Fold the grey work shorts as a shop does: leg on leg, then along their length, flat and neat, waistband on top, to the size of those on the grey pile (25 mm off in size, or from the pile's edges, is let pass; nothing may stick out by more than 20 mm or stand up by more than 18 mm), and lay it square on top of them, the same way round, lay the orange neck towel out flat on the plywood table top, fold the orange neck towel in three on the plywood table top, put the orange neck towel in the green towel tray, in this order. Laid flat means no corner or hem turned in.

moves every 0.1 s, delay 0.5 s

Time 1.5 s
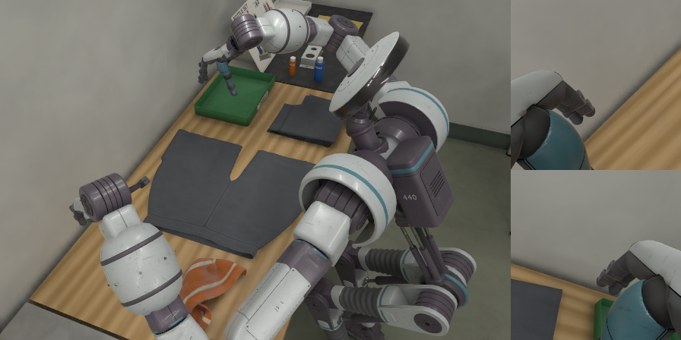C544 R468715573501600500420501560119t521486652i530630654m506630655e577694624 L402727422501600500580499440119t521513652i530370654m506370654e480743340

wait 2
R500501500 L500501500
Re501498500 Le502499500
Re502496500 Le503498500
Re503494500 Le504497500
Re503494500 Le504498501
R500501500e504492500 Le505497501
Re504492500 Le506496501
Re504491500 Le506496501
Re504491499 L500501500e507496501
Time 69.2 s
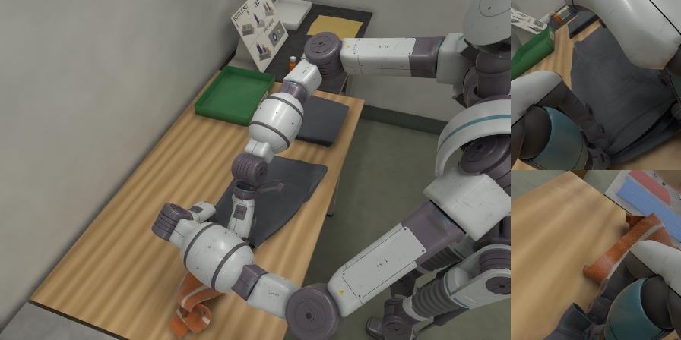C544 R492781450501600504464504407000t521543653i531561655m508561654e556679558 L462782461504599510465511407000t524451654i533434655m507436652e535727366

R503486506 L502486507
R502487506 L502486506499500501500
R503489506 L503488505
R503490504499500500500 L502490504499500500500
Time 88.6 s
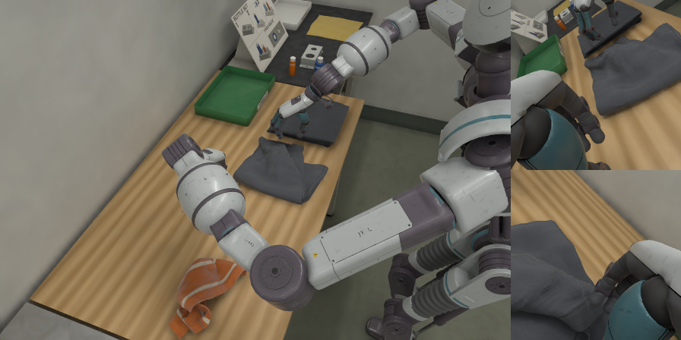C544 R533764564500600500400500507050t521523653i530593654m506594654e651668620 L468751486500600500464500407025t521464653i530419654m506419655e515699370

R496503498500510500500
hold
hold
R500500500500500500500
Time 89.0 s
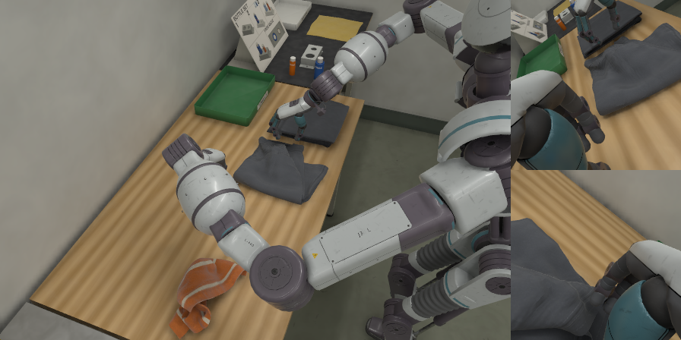C544 R531765563500600500403500525050t521523653i530593654m506594654e647670619 L468751486500600500464500407025t521464653i530419654m506419655e515699370

hold
hold
R498503497
R497506494
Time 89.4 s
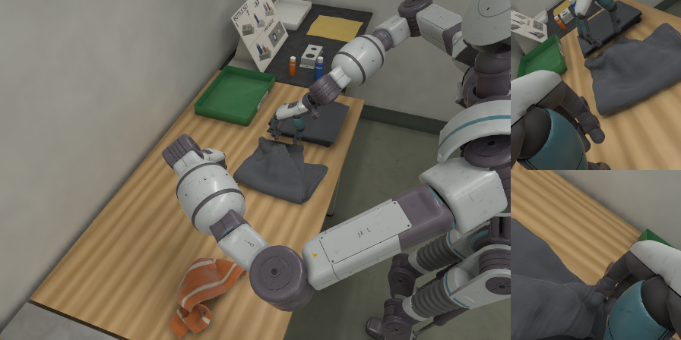C544 R530766563500600500407500536050t521523653i530593654m506594654e644673618 L468751486500600500464500407025t521464653i530419654m506419655e515699370

R496509492
R495510492
R496512493
R498514494e491505497
R499515496
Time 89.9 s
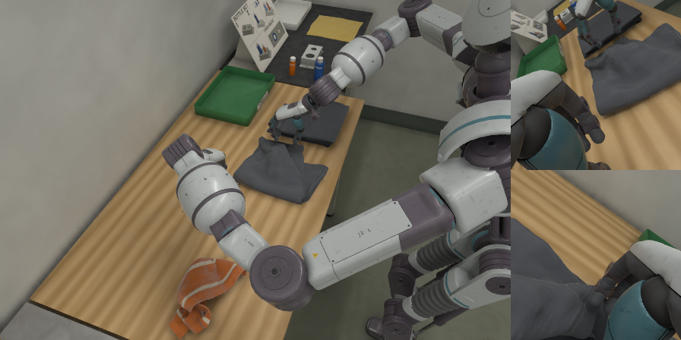C544 R530767562500600500407500536050t521523653i530593654m506594654e642674618 L468751486500600500464500407025t521464653i530419654m506419655e515699370

R499514498
R500513499
R500510499
hold
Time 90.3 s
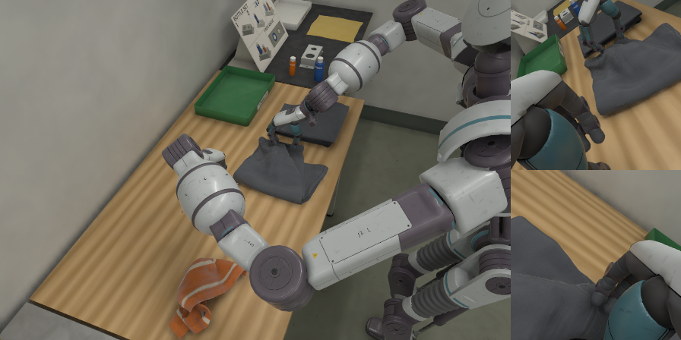C544 R528771559500600500407500536050t521523653i530593654m506594654e639676617 L468751486500600500464500407025t521464653i530419654m506419655e515699370

R500503500
hold
R500500500
hold
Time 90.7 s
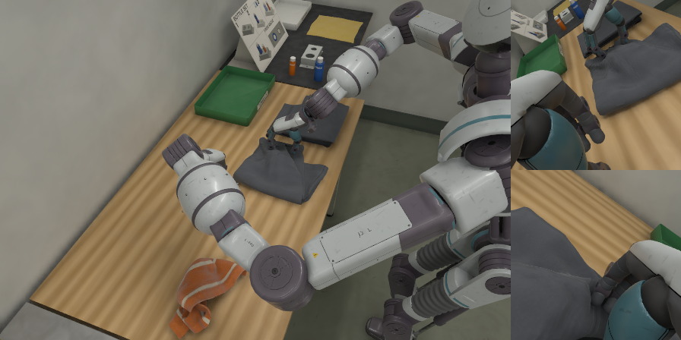C544 R528777558500600500407500536050t521523653i530593654m506594654e637678616 L468751486500600500464500407025t521464653i530419654m506419655e515699370

Rt500502500m500499500
R501500500t500505500i500496500m500496500
R501500499
R502500499t500504500i500496500m500496500
R502500499t500503500i500496500m500496500
R502500499t500503500m500496500
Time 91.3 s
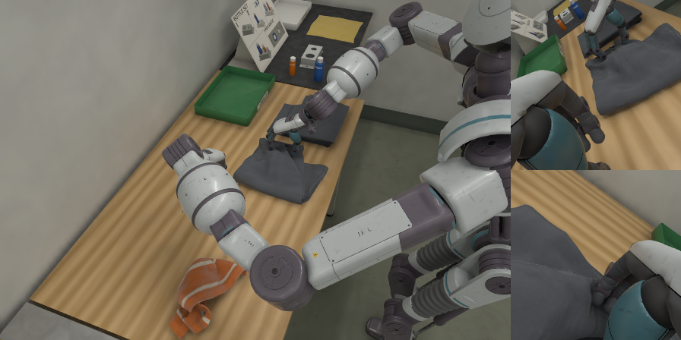C544 R528778558500600500407500536050t521523653i530593654m506594654e637679616 L468751486500600500464500407025t521464653i530419654m506419655e515699370

R502500499i500497500m500496500
R502500499t500503500i500496500m500496500
R503500499t500503500m500496500
Rt500503500i500496500m500496500
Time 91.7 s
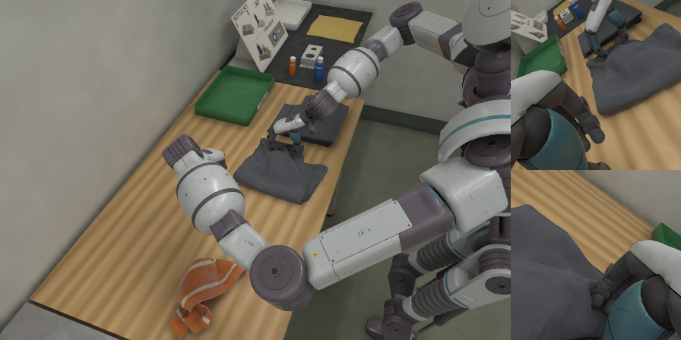C544 R528778558500600500407500536040t521528653i530588654m506588654e637679616 L468751486500600500464500407025t521464653i530419654m506419655e515699370

R502500499t500503500i500496500m500496500
R502500499t500503500m500496500
R503500499t500503500i500496500m500496500
Rt500503500i500496500m500496500
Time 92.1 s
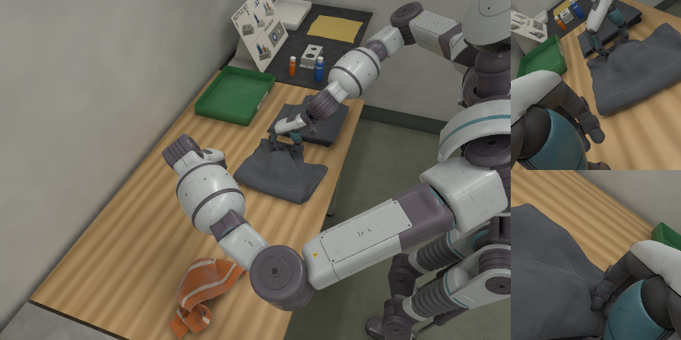C544 R529778557500600500407500536033t521531653i530584654m506584654e638679616 L468751486500600500464500407025t521464653i530419654m506419655e515699370

R502500499t500504500i500496500m500495500
R502500499t500504500i500496500m500495500
R503501499t500504500i500496500m500495500
Rt500504500i500496500m500495500
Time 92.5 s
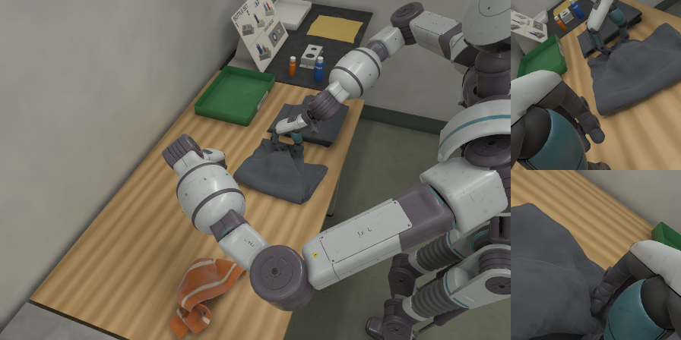C544 R530778557500600500407500536025t522534653i530580654m506579654e638679616 L468751486500600500464500407025t521464653i530419654m506419655e515699370

Rt500504500i500495500m500495500
Rt500504500i500495500m500495500
Rt499504500i500495500m500495500
Rt499504500i500495500m500495500
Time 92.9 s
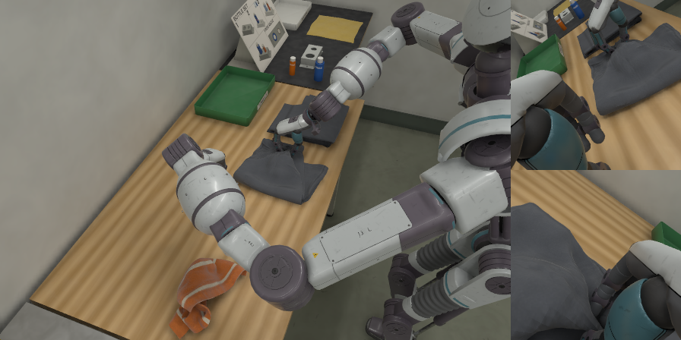C544 R531778557500600500407500536015t522539653i530575654m506573654e639679616 L468751486500600500464500407025t521464653i530419654m506419655e515699370

Rt500504500i500494500m500495500
Rt500505500i500494500m500496500
Rt500506500i500493499
Rt500507499
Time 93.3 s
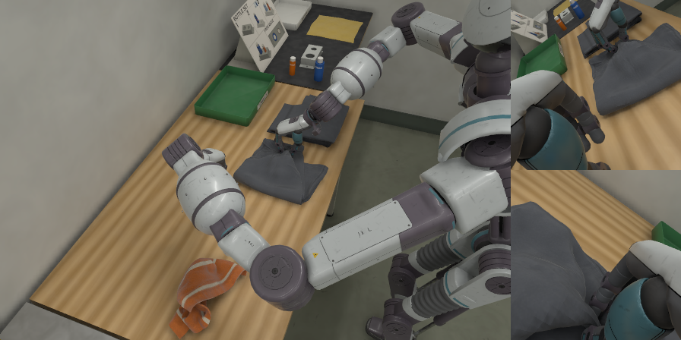C544 R531778557500600500407500536004t522544653i530569655m506566655e639679616 L468751486500600500464500407025t521464653i530419654m506419655e515699370

Rt501514496i499488496m500494497
R500499500t503527490i499479492m501490495
R500497500t505539482i498472487m501487492
R500494500
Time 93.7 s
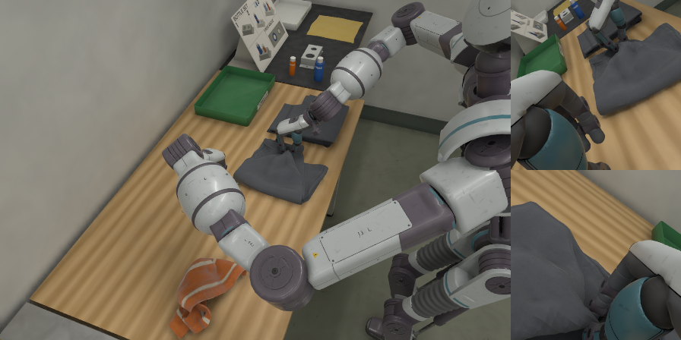C544 R531778557500600500407500536000t521545654i530566656m506563656e639679616 L468751486500600500464500407025t521464653i530419654m506419655e515699370

R501491501i492477489
R502490502i496475488m503490495
R503490502
R503491502
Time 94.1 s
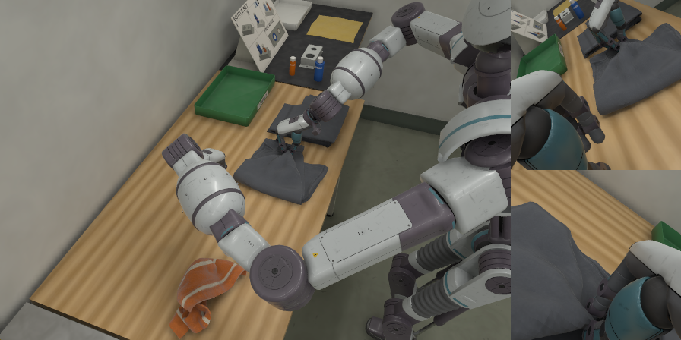C544 R531778557500600500407500536000t522547654i536562655m506560655e639679616 L468751486500600500464500407025t521464653i530419654m506419655e515699370

R503492503e503492502
R504495504
R505497505
R507499505
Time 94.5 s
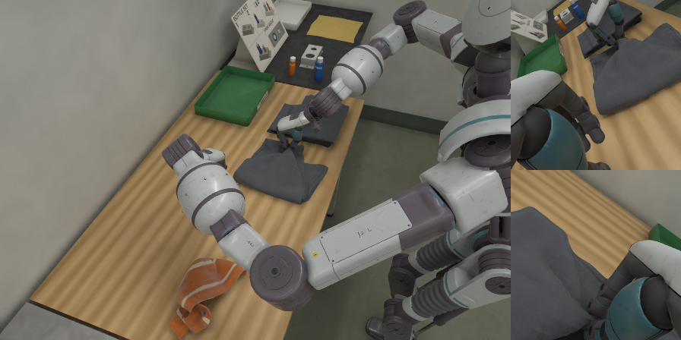C544 R532774557500600500407500536000t520548654i531563655m504559654e641678617 L468751486500600500464500407025t521464653i530419654m506419655e515699370

R508498506
R508499506
R507499506
R506500504
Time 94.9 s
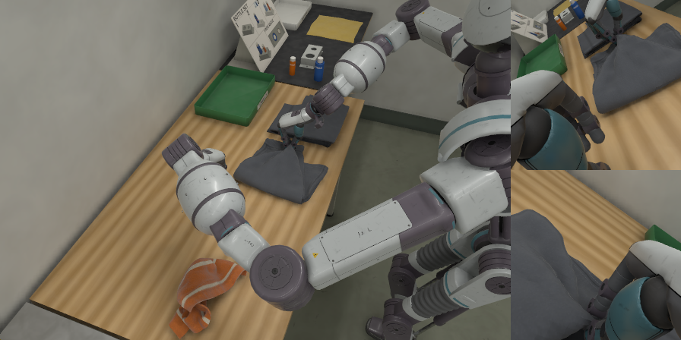C544 R533771558500600500407500536000t520548654i530563655m504559654e642675617 L468751486500600500464500407025t521464653i530419654m506419655e515699370

R504500502
hold
hold
hold
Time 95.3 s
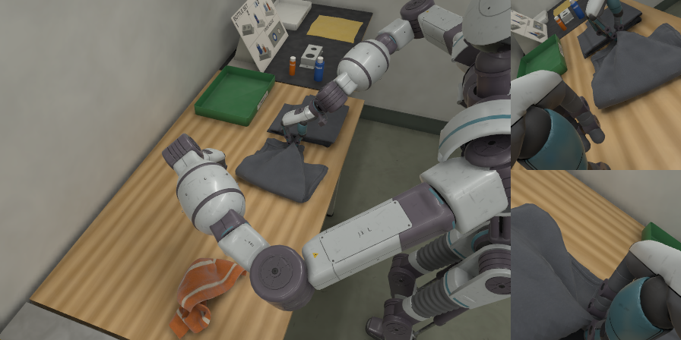C544 R536771561500600500407500536000t520548654i530563655m504559654e646674618 L468751486500600500464500407025t521464653i530419654m506419655e515699370

R498502502
R496503503
R494505503
R493506503
R492507503
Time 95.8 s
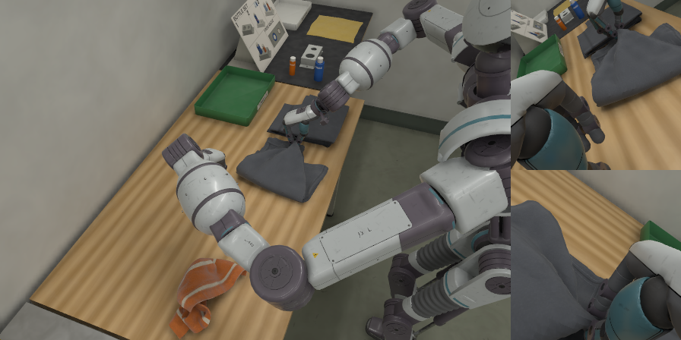C544 R538771561500600500407500536000t520548654i530563655m504559654e648674618 L468751486500600500464500407025t521464653i530419654m506419655e515699370

R492507503
R492508503
R492509503
R492508503
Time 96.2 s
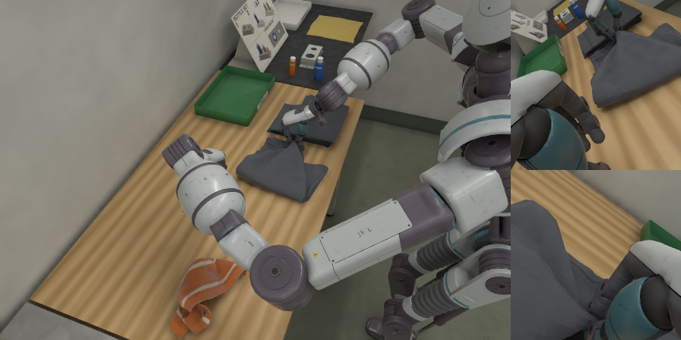C544 R536773563500600500407500536000t520548654i530563655m504559654e647675618 L468751486500600500464500407025t521464653i530419654m506419655e515699370

R493508502
R495507502
R496506502
hold
